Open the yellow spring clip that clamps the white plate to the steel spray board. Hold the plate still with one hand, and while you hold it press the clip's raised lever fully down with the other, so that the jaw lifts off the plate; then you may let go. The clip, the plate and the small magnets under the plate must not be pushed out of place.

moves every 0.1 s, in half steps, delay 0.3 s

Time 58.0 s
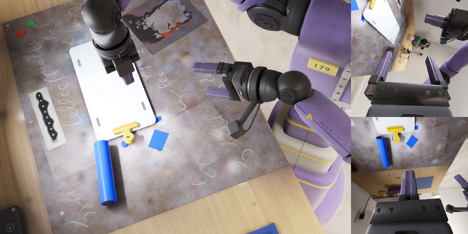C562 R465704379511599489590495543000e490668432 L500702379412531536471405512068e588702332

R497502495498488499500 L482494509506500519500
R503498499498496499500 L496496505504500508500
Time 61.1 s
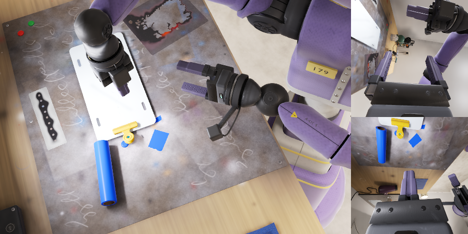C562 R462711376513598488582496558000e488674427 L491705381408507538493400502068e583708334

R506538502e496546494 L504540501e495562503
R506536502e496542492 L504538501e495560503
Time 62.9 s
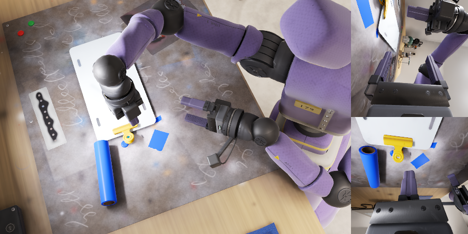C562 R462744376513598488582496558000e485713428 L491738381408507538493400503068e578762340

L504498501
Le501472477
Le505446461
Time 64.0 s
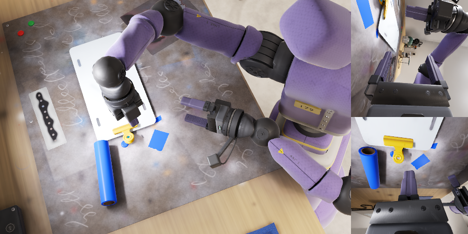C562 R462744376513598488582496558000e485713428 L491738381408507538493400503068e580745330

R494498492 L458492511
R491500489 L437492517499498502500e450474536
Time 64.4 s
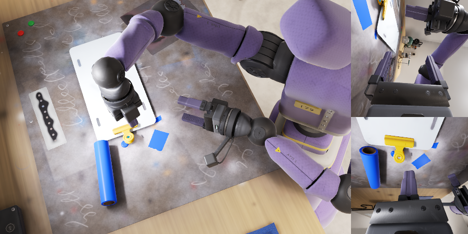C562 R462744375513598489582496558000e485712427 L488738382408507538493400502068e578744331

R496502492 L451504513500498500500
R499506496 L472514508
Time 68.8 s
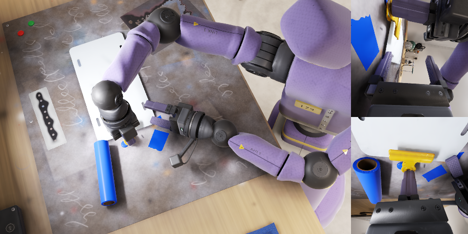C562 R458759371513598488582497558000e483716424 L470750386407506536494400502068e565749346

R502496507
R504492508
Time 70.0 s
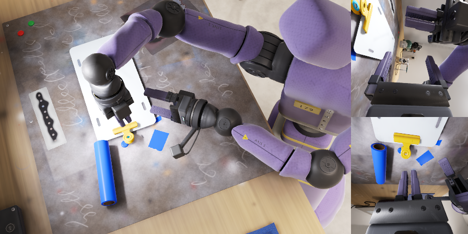C562 R458737375513598488582496558014e486707424 L472733385407507536493400503068e566735342

R514490532e505500516 L535490489
R509498518e502500507 L518498496500500500500
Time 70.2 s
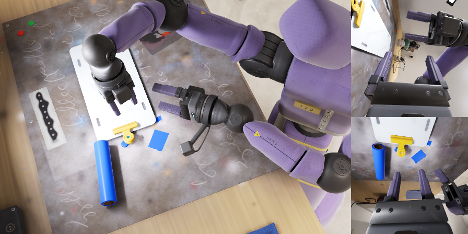C562 R460730381513598487582497558042e488706427 L479726383407507536494400503068e570730337

hold
hold
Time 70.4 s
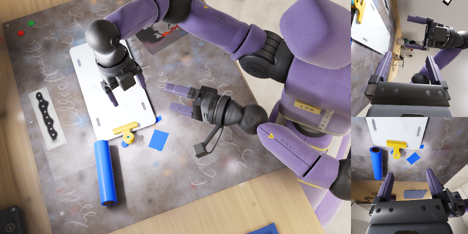C562 R462727387512598488582497557068e489706432 L485723380407507536494400503068e576728332

hold
hold
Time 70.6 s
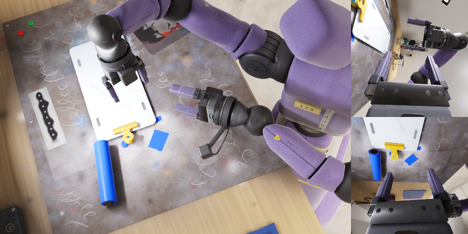C562 R462727388513598488582496557068e489706433 L487723380407507536494400503068e576728331

hold
hold
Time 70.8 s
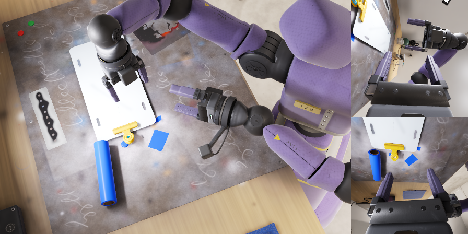C562 R462728389513598488582496558068e489706433 L486723380407507536494400503068e576728331

hold
hold
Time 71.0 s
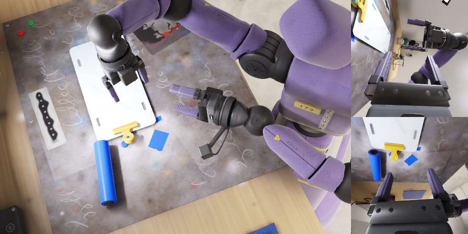C562 R462728388513598488582496558068e490706433 L486723380407507536494400503068e576728331

hold
L504498501
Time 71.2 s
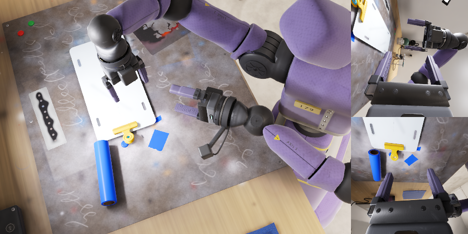C562 R462728389513598488582496558068e490706433 L486723380407507536494400503068e576728331

hold
hold
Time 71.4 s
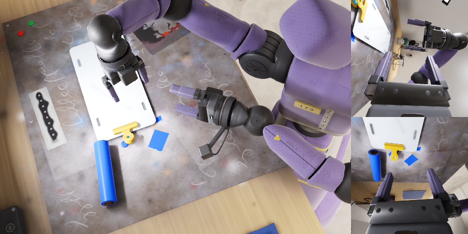C562 R462728389513598488582496558068e490706433 L486723380407507536494400503068e576728331

done
